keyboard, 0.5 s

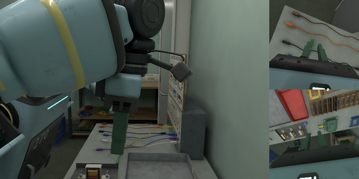R -26 154 319, -12 99 1, -4 1 -100, 25. L -95 437 1202, -3 86 50, 99 -2 10, 25. Base. Camera 508, 0 19 98, 100 0 0

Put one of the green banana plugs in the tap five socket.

L> a5 f4 w2 q3
